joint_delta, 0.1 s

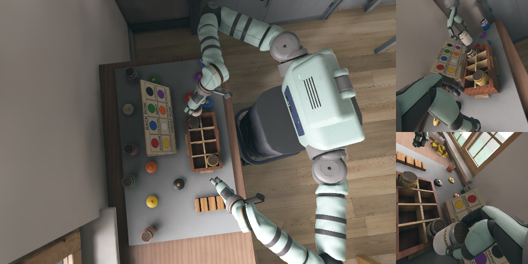R joints 80 65 -40 129 102 -105 86, 489 -127 173, 0 -1 -100, 91 42 0, 43, tips 13 11 104, 17 67 106, 3 67 105. L joints 84 91 -56 123 124 -64 10, 474 200 165, 0 0 -100, -50 86 0, 59, tips 12 -3 104, 18 -75 105, 3 -75 105. Torso joints 140. Base. Camera 541 98 1105, -4 -14 -99, -96 27 0

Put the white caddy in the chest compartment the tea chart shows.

R591407428479500450609485t501517497i500488499m500494499 L499501500500500501499501t500501500i500500500m500500500 B500500500
